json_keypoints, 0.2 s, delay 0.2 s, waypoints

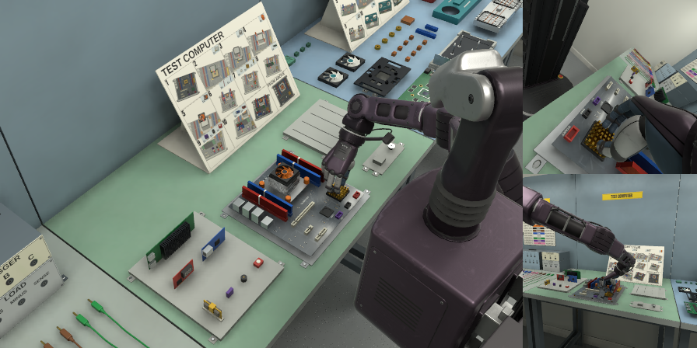R 438 -317 37, 0 0 -100, -16 99 0, 19, tips 13 24 104, 20 55 105, 5 56 105, -9 34 56, -18 33 50. Base. Camera -109 465 1043, 51 -48 -72, -68 -73 0
{"arm": {"points": [438.0, -317.3, 156.8, 441.5, -336.6, 36.9, 435.2, -298.1, 36.8], "thumb": [13.0, 23.5, 104.0], "index": [19.8, 54.6, 104.9], "middle": [5.1, 55.7, 104.9], "ring": [-8.7, 34.0, 55.6], "little": [-18.1, 32.7, 50.1]}, "base": [0.0, 0.0, 0.000]}

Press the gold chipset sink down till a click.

{"arm": {"points": [438.2, -318.3, 151.6, 442.3, -344.8, 31.5, 433.4, -290.8, 31.8], "thumb": [12.0, 15.1, 105.0], "index": [19.9, 64.2, 105.8], "middle": [6.1, 62.3, 105.9], "ring": [-8.7, 33.2, 55.1], "little": [-17.6, 32.6, 49.8]}, "base": [0.1, 0.1, 0.000]}
